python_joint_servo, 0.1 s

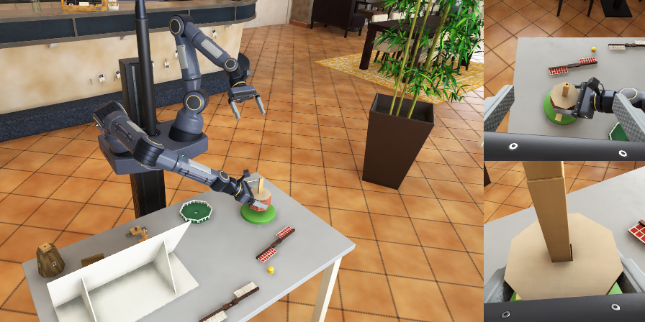R joints -5 93 36 70 26 -1 77, 537 262 78, 27 80 -54, 95 -32 0, 92. L joints 49 -28 28 132 41 26 119, 394 280 422, 77 -5 -64, -7 -100 0, 110. Torso joints 582. Base. Camera 1480 -535 1018, -69 50 -52, 56 83 5
right.servo_j([-0.083, 1.624, 0.628, 1.225, 0.455, -0.024, 1.336])
right.gripper.move(0.092)
left.servo_j([0.856, -0.494, 0.495, 2.302, 0.723, 0.445, 2.082])
left.gripper.move(0.110)
torso.move(0.582)
base.move(0.000, 0.000, 0.000)

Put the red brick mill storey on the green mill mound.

right.servo_j([-0.056, 1.687, 0.653, 1.190, 0.420, -0.028, 1.300])
right.gripper.move(0.082)
